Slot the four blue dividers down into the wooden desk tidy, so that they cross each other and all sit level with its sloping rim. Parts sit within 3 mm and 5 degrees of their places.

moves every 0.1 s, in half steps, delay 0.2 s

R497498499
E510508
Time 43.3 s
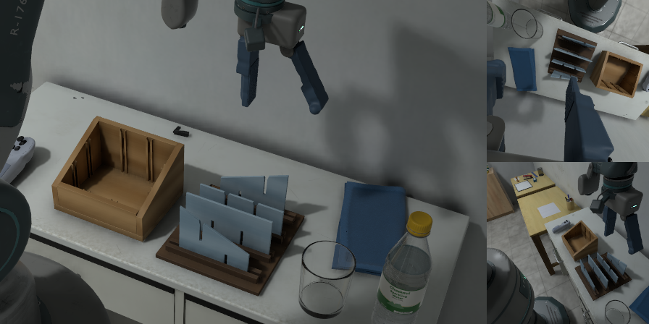C538 R516654482500600499408500538090e468534420

E533527
E558547
E571557
E560548
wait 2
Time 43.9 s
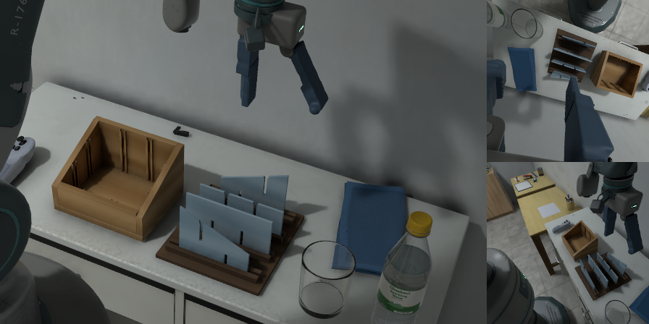C538 R516654482500600499408500538090e468534420

hold
hold
hold
hold
R499498498500498500491
R497508499496494502500
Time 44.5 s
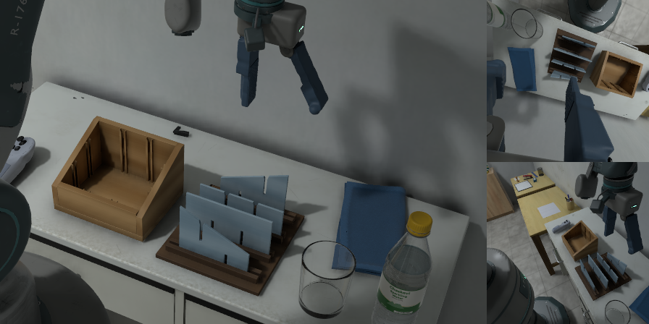C538 R516654482500600499408500538090e468534420

R496518500493488503483
R496528500488478503500
R496530501484470504488
R496532499482466504500
R498532499482466503488
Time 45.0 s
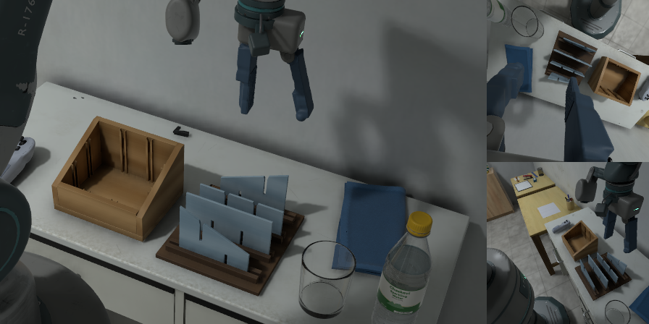C538 R515658482498600493404500528066e470537424

R498530498482466502500
R498530498480466501488
R498532498480466500500
R498532500482466498489
R498532498482468497500
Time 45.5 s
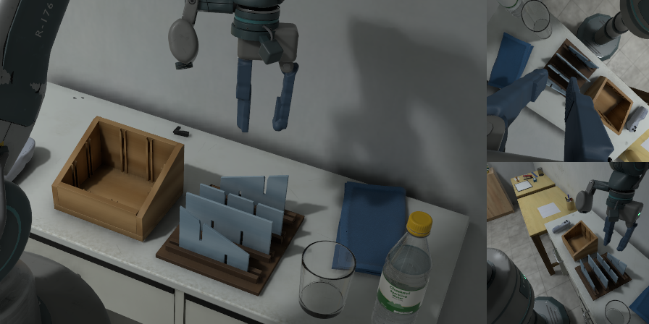C538 R515667482500597476400500498035e473544434

R498530498480468496490
R500532498481466495500
R500530500483466494500
R501532498483466493500
R501530498482466491500
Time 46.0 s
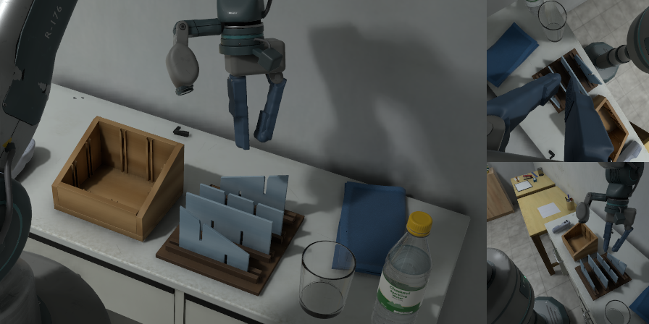C538 R516674483511592463404500472014e473551444

R503528499482466490500
R503524499483466489500
R502520497485466489500
R501518498486466488500
R503514500487468488500
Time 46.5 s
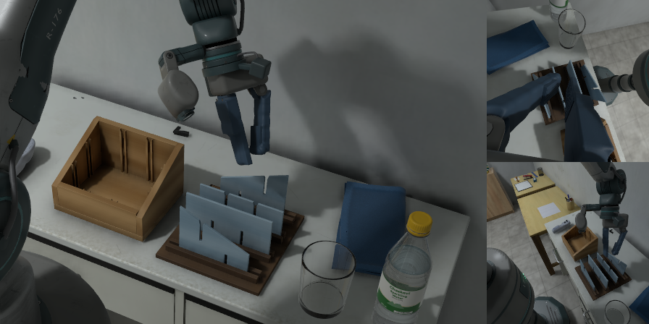C538 R516683483531584455418499442014e470557452

R503514500485468487500
R504512498487466485500
R504510499488466484500
R504508499489466483500
R504508499489470485500
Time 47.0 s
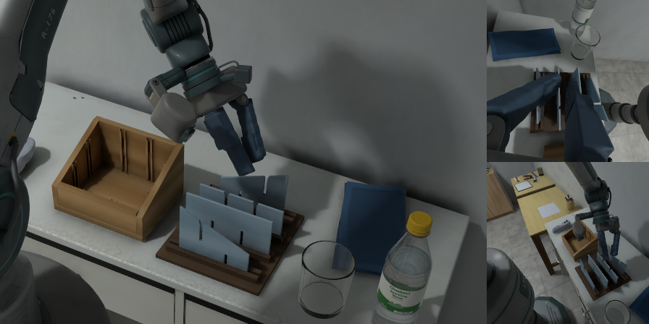C538 R517687483551575457436499423014e465561458

R503506501492476488500
R503502501495482491500
hold
R499498498
hold
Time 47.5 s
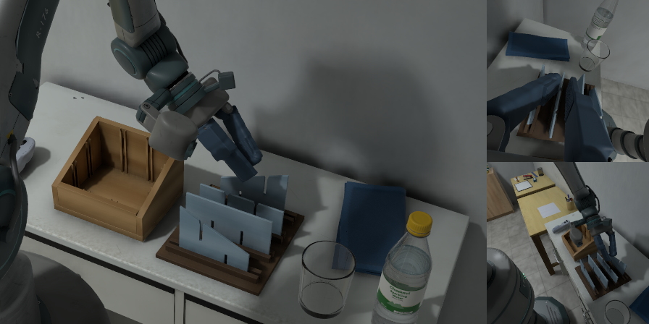C538 R518689484569565466457498410014e461563461

hold
hold
hold
R499496494
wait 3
R501516497
R501536497
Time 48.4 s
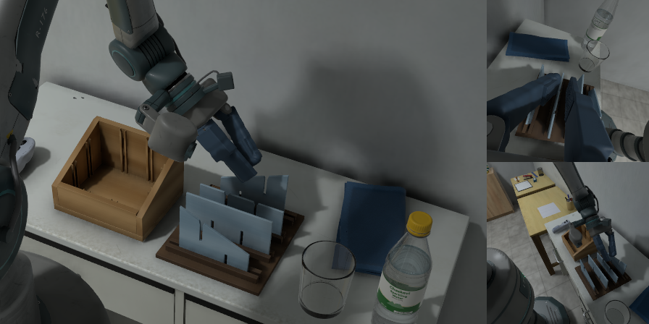C538 R518689483569564466457498410014e461563461

R502552495500498500500
R503554497
R500550496
R500544500
R501532502
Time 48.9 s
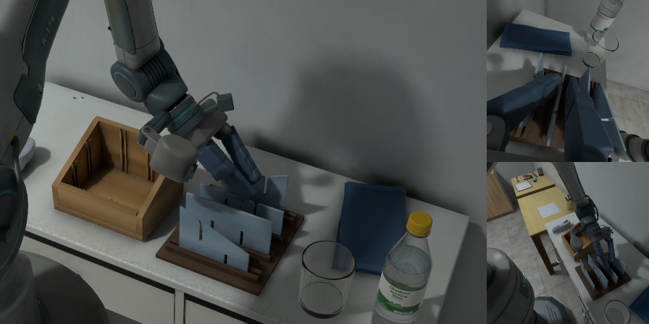C538 R519699482569564467458498409014e463570465

R501522502
R500510500
hold
hold
R499498498500500500486
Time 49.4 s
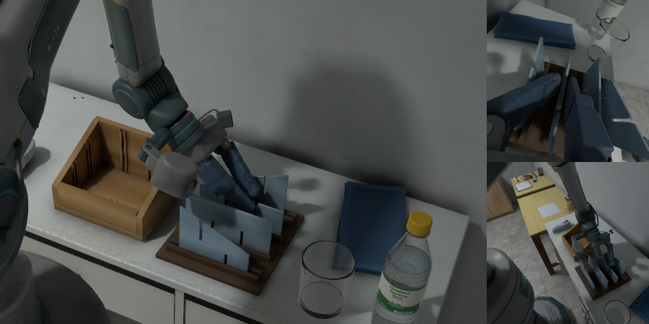C538 R519706483569564467458498409014e464576469

hold
R500498500
hold
R501498497
hold
hold
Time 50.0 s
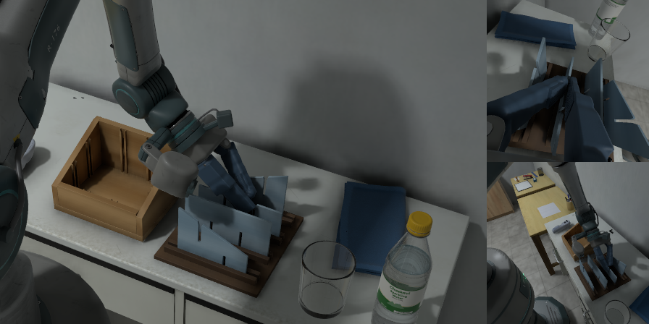C538 R519706483569564467458498409003e464576469

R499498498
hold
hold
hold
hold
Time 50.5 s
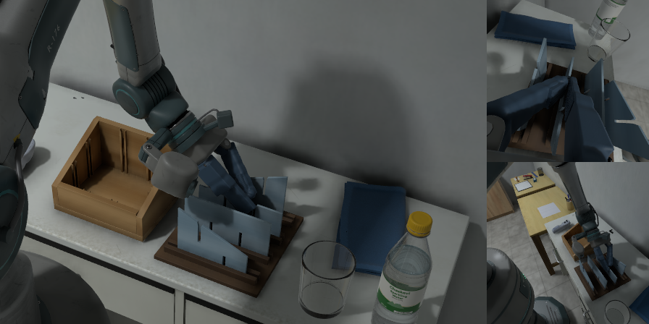C538 R519706483569564467458498409003e464576469

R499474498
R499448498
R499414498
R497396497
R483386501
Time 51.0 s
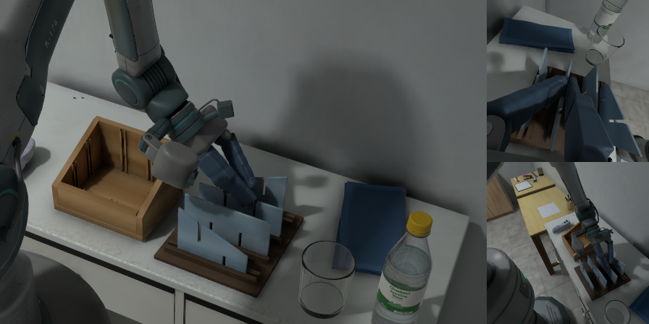C538 R519700483569565467458498409004e463573467

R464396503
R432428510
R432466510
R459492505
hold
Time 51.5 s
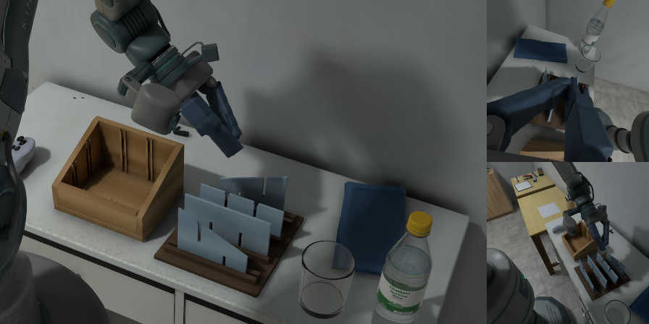C538 R510677485569565467458499409000e456555455

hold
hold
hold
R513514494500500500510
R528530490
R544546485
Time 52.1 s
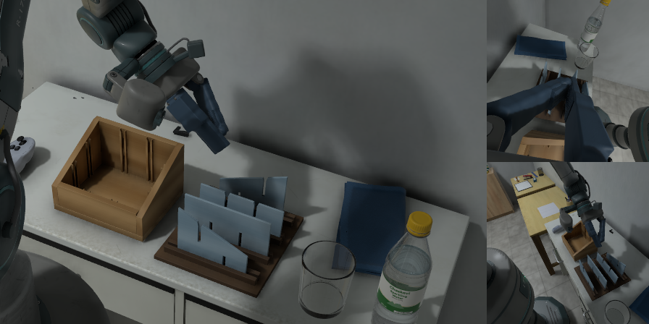C538 R507677485569564467458498409000e452555456

R548548486502502499514
R542544487
R530534489
R516518493
hold
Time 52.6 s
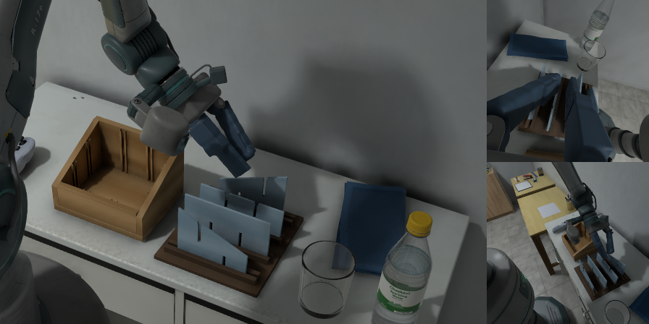C538 R516687483569564466457499410014e460562460

hold
hold
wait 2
R500498500
hold
hold
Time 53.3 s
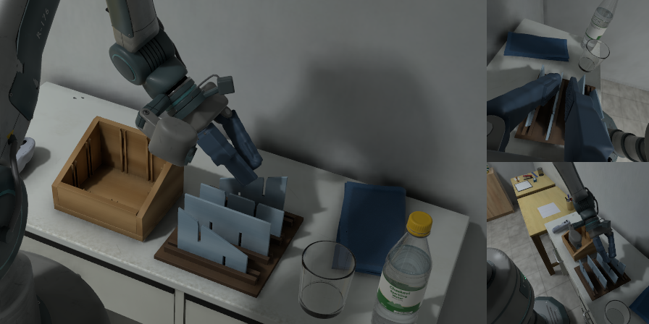C538 R519690482569564466457499410014e461563461

hold
R500514500
R500530504498500501500
R501542506
R501542506
R500544500
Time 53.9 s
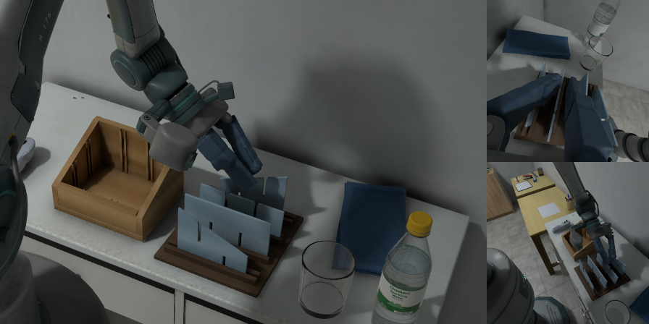C538 R519694483569564466457498410014e462566463

R498546496
R498540496
R499528498
R498514496
hold
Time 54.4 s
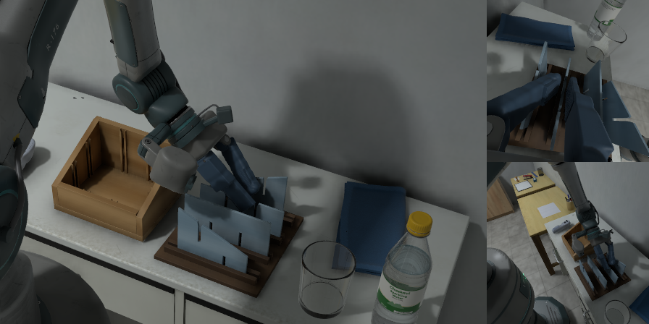C538 R519705483569564466457498410014e463575469

hold
R501498497498498501486
hold
R500498500500500500500
R500498500
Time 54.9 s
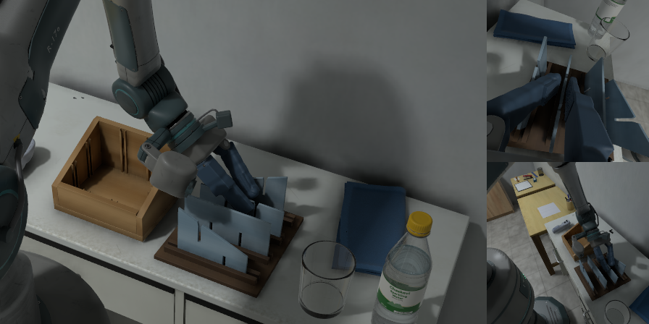C538 R519706483569564466458497409014e464577469

hold
hold
hold
hold
R499474498
R499446498
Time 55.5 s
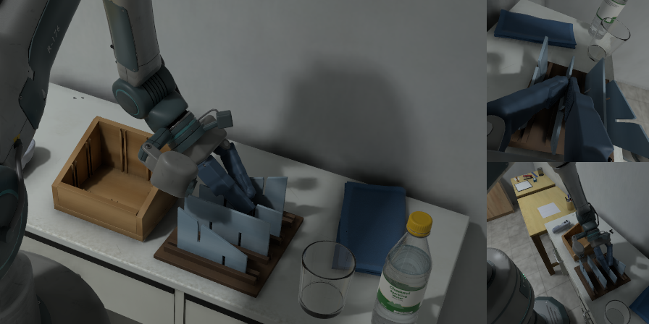C538 R519706483569564466458497409003e464577469

R499412498
R497394497
R485388500
R465396504
R432428509
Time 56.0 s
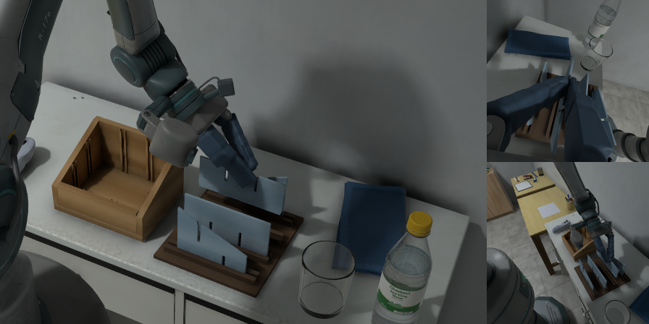C538 R518689483569564466458498409003e462565463

R402462515
R386488517
R382496518
R384500518501500502500
R385500519
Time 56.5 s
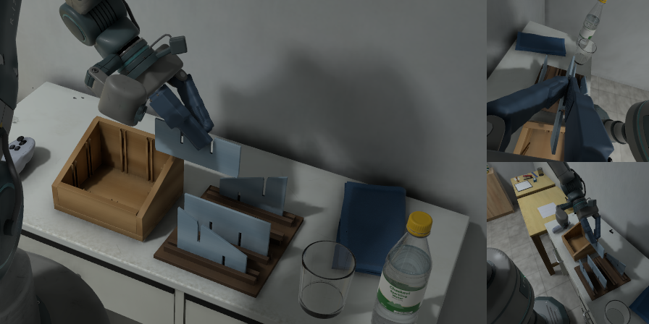C538 R500676487569564466458498409003e449555457

R386502518
R392508517
R418516510
R448520506
R477514503
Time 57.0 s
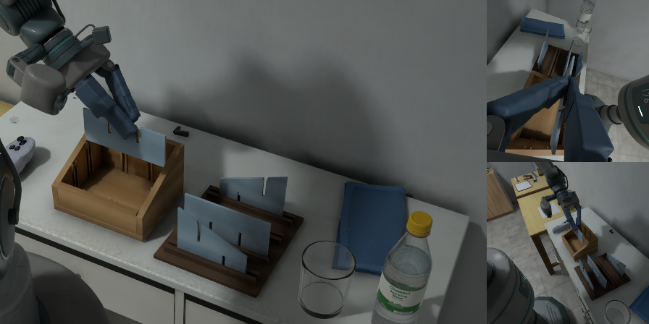C538 R472677492569564467458498409003e432557459

R493506499
hold
hold
hold
hold
hold
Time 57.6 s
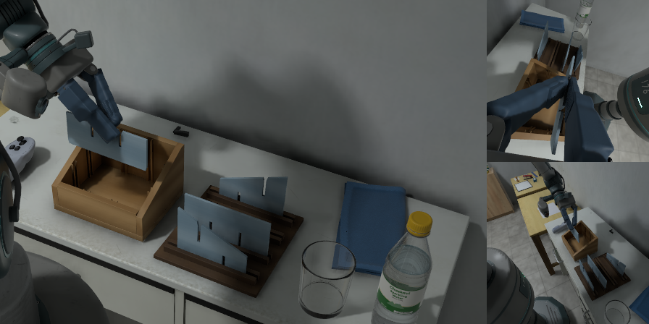C538 R465680493569564466458498409003e428560460

R503498497
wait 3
R504512498502500499500
R506526500502498499500
R506536500502498499500
R504534498502498499500
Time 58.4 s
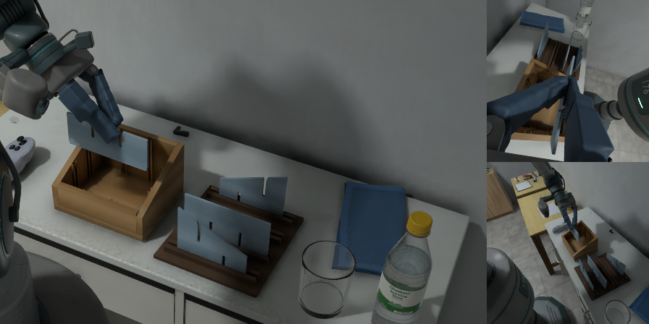C538 R465680493569564467458498409003e428560461

R504530498502498499500
R501524497
R501522497
R501524497
R501530497
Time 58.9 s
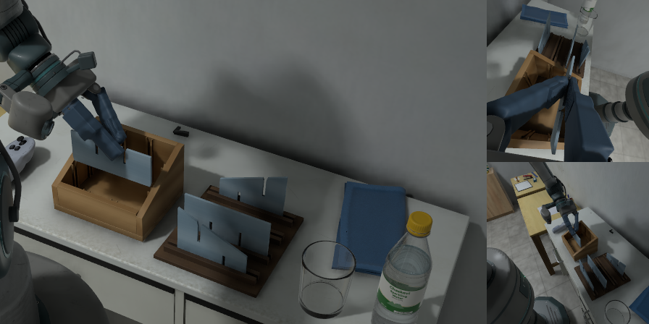C538 R466689493570564468459499409003e427566465

R501536497
R502540499
R502540499
R501536497
R501530497
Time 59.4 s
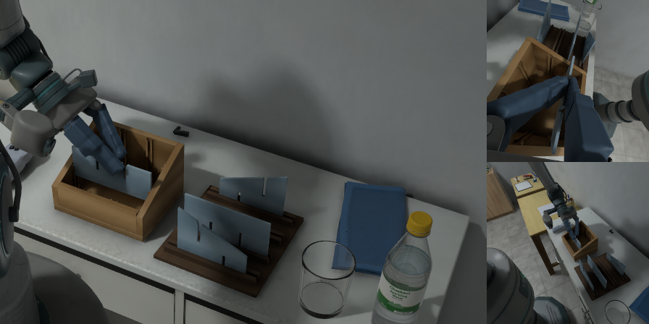C538 R466696493570564468459499409003e427572469

R501524497
R502516499
hold
hold
R501502497500500500510
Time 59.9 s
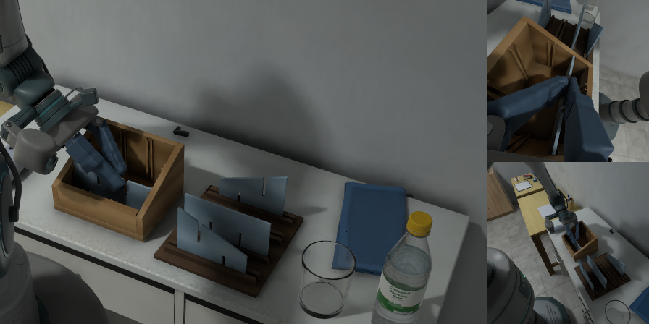C538 R466705493570564469460499409003e426578472

R501500497500500500508
hold
hold
R501498497
hold
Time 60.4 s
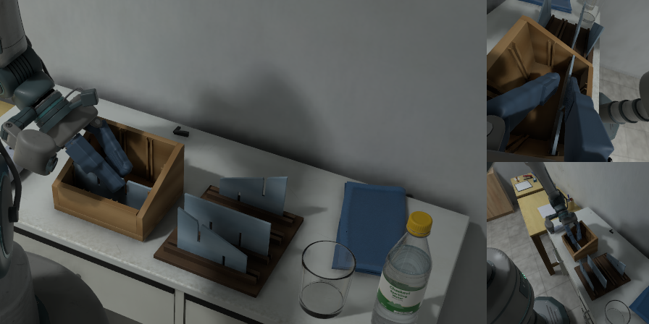C538 R466705493570564468460499409014e426578472

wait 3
R500474496
R501446493
R506414489501500502500
R518402481502500505500
R543420464506502515500
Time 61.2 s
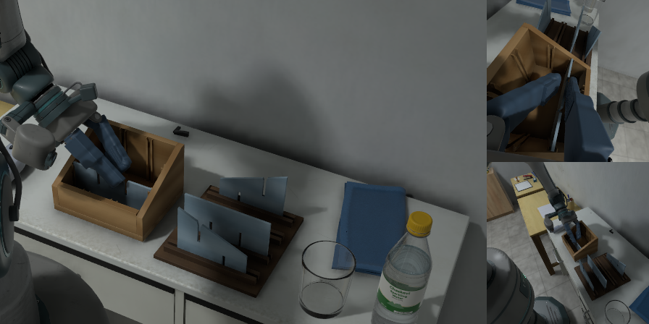C538 R466701493570564469460499409014e426574470

R570452445511502526500
R588482432514502531500
R589494430515500533500
R588500427515500533500
R587500430515502533500
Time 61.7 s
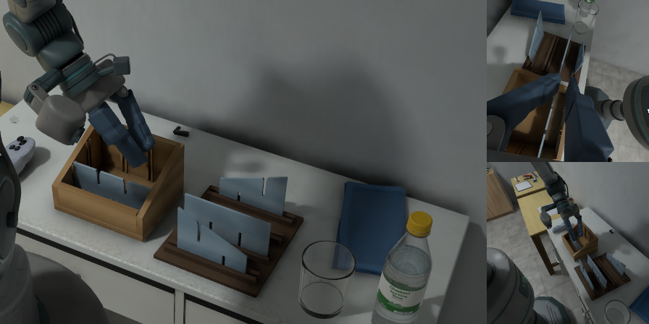C538 R476685485561574472459499409014e439552454

R584504432515502533500
R574508440513500534500
R552512455514500535500
R532514473516502537500
R513516485516502537500
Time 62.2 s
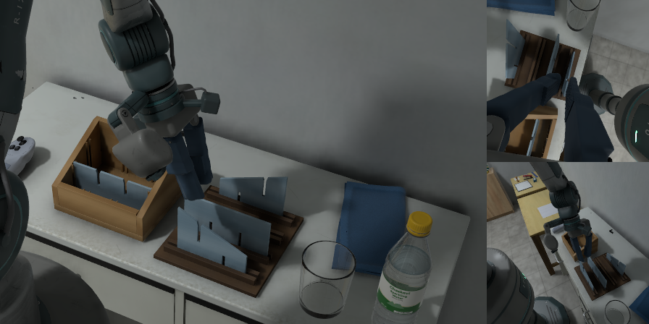C538 R499687466533593483459498409014e461541437

R506516493515500533500
R499514498512498527500
R498510501509500520500
hold
R496500500502500504500
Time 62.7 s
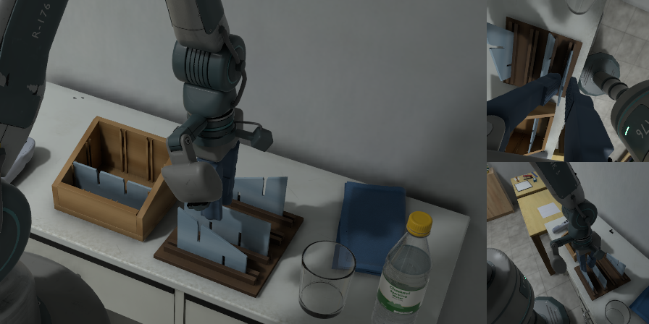C538 R504691462506600495458498409014e475542430

hold
hold
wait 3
R496496500
hold
hold
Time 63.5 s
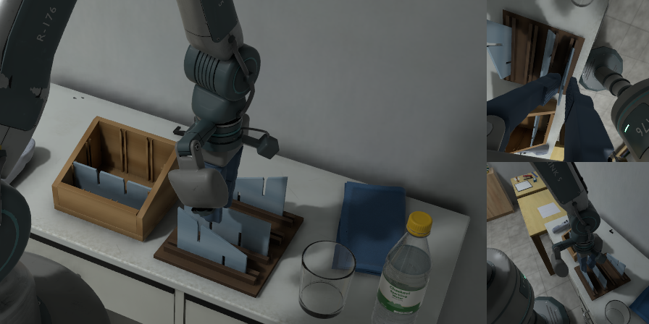C538 R503692462499600498459497409014e477542430

hold
R493512499
R488524499
R487534499
R491536500
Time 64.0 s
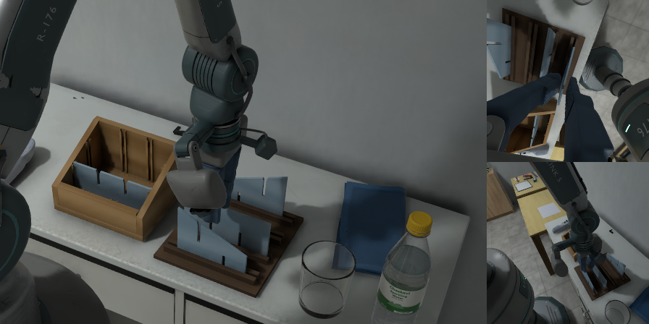C538 R502694462499600498459497409014e477543430

R496538500
R498536501
R499528503
R499520503
R498510501
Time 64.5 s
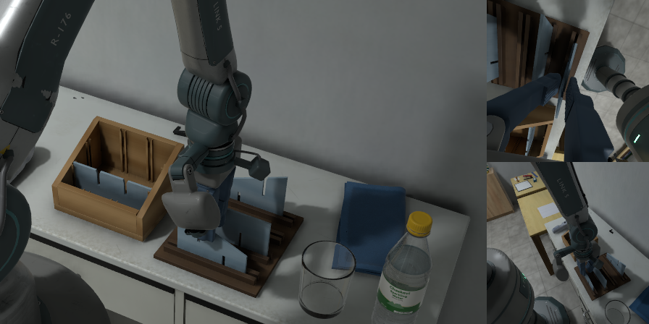C538 R501702462499600498459497409014e481549437

hold
hold
R499498498500500500486
hold
hold
hold
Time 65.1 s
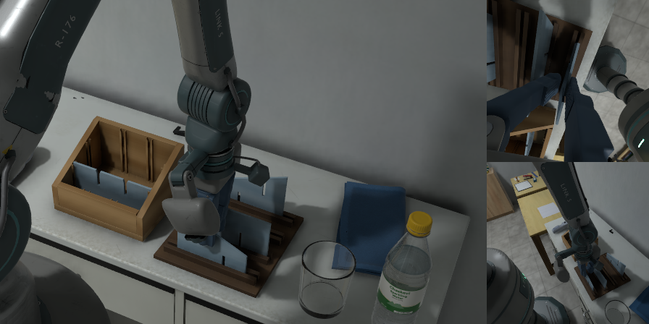C538 R501705463499600498459497409014e482551439

R497498499
hold
hold
hold
R497474499
R497446499500502500500
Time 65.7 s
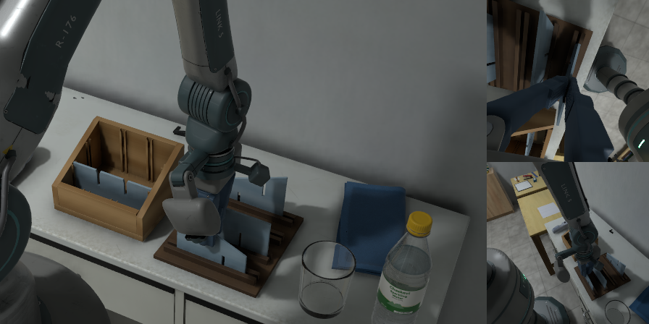C538 R501706463499600498459497409003e482551439

R497412499500506500500
R497394499500514500500
R494390505500526500500
R484400513500534500500
R463424533498540501500
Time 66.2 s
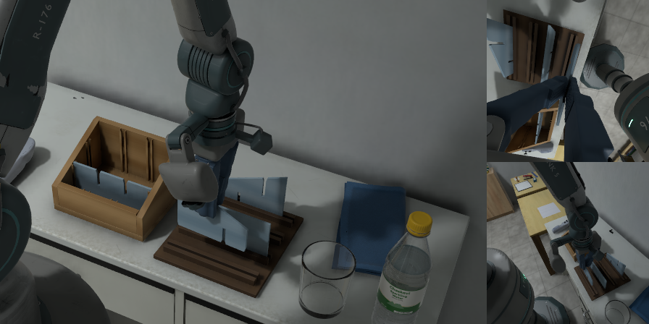C538 R501691463499600498454498411003e475541429

R445448551499542503500
R431474564501542502500
R427490568501540501500
R424498568501540501500
R424500570502540501500
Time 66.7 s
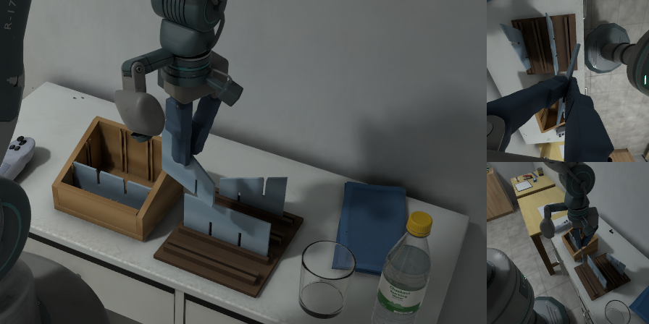C538 R490674474499600498425498434003e463534423

R424500568502542501500
R425498569502542501500
R427498568501540503500
R432500563501540503500
R447502549501540503500
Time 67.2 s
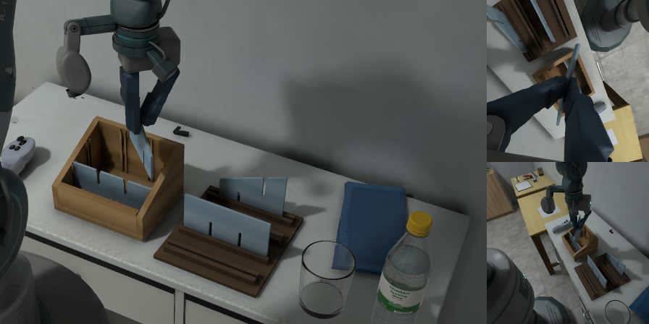C538 R471674492499600498406498465003e455537432

R465504532502542501500
R478502518502542500500
R484502512502540500500
R488504512502540502500
R490506510500540502500
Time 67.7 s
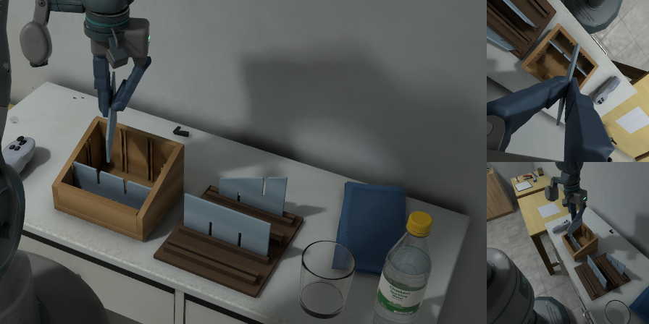C538 R461675502498600499400498500003e450540438

R493506507500540500500
R494504503500538500500
R496504501502530500500
R497504499500520500500
R499502498500510500500
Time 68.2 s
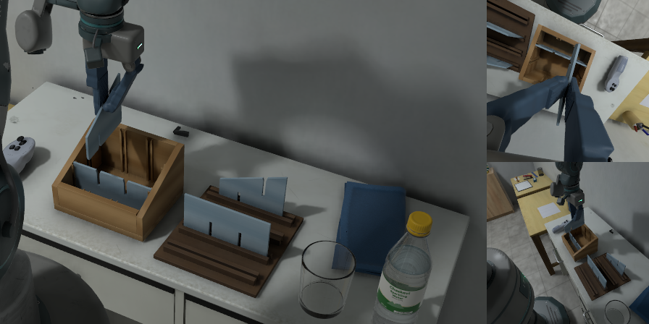C538 R458676504498600500406498534003e449541440

hold
hold
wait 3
R503498497
hold
hold
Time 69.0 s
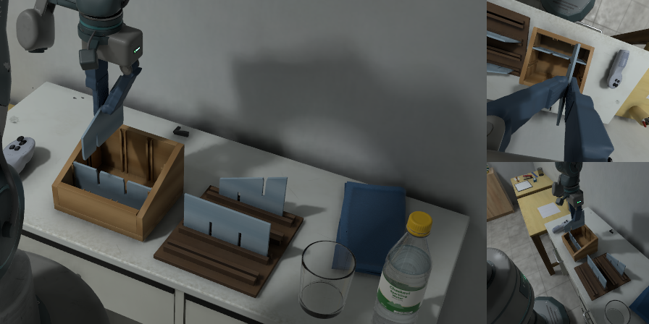C538 R458677504498600501408498540003e449541441

R501496497500502500500
hold
hold
R499502498
R498508501
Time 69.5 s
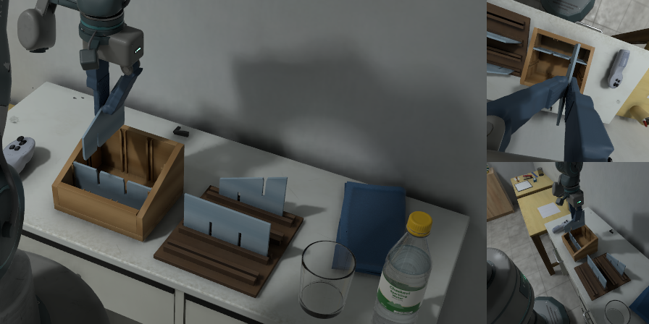C538 R459677504498600500409498541003e449541441

R496514502499500498500
R498516501
R499520498
R501522497
R501530497
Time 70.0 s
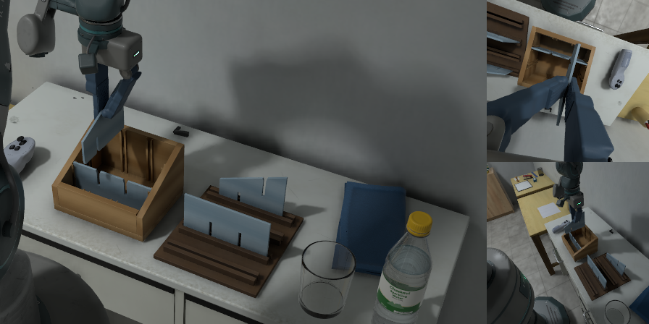C538 R458680505499600500409499541003e449543443

R501534497
R501538497
R501538497
R501538497
R501540497
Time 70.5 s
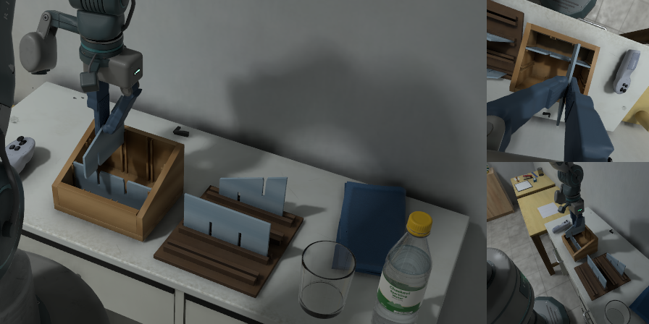C538 R458688505499600500409499541003e450547448

R501540497
R501538497
R501536497
R501532497
R501524497
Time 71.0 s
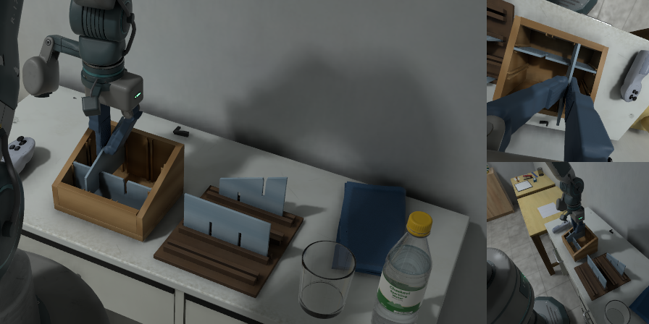C538 R458699505499600500409499541003e451553454

R501514497
R501506497
hold
hold
R501500497500502500510
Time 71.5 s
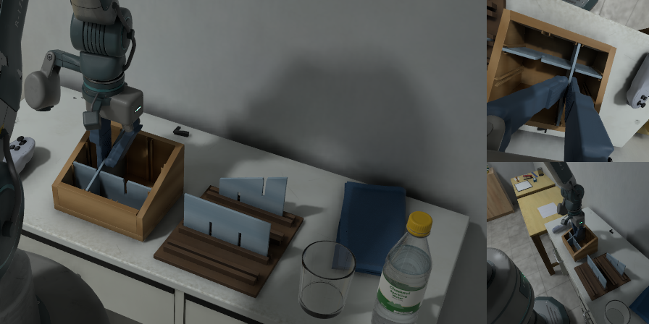C538 R458704505499600500409499541003e451557458

R499500498500500500508
hold
hold
R501496497
hold
hold
